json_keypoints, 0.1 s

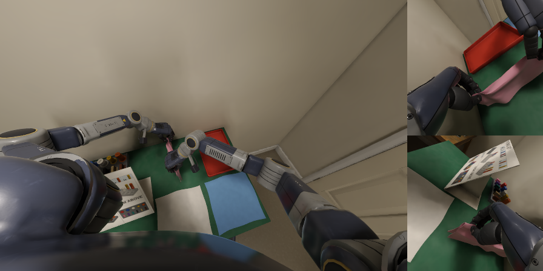R 310 200 134, 0 -1 -100, -45 89 -1, 0, tips 17 51 120, 22 62 126, 4 58 125, -13 53 122, -28 55 109. L 464 303 134, 0 0 -100, -52 86 0, 1, tips 16 -41 124, 22 -56 126, 4 -56 126, -12 -49 121, -28 -51 109. Base. Head 12 56. Camera 103 17 795, 55 12 -83, 21 -98 0
{"right": {"points": [310.6, 200.6, 254.1, 314.9, 190.9, 134.1, 306.0, 208.8, 134.0], "thumb": [16.8, 50.7, 120.1], "index": [21.9, 61.7, 126.3], "middle": [4.2, 57.9, 125.3], "ring": [-12.9, 52.8, 122.0], "little": [-27.6, 54.7, 108.8]}, "left": {"points": [464.2, 302.3, 253.9, 458.8, 311.6, 133.9, 469.5, 294.0, 133.8], "thumb": [15.9, -40.5, 124.1], "index": [21.6, -56.2, 126.0], "middle": [3.8, -56.0, 125.6], "ring": [-12.3, -49.3, 121.4], "little": [-28.1, -51.5, 109.2]}, "base": [0.0, 0.0, 0.000], "head": [0.210, 0.977]}

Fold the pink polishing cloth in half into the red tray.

{"right": {"points": [309.7, 201.3, 263.4, 314.0, 191.6, 143.5, 305.1, 209.5, 143.4], "thumb": [17.0, 58.9, 116.1], "index": [20.5, 46.8, 121.0], "middle": [4.5, 52.6, 122.0], "ring": [-12.9, 52.5, 121.8], "little": [-27.6, 54.6, 108.8]}, "left": {"points": [464.8, 301.4, 263.9, 459.5, 310.2, 143.9, 469.9, 293.1, 143.9], "thumb": [17.7, -60.4, 115.5], "index": [20.3, -43.3, 121.1], "middle": [4.7, -49.5, 122.3], "ring": [-12.3, -49.2, 121.4], "little": [-28.0, -51.4, 109.2]}, "base": [-0.1, 0.2, 0.000]}
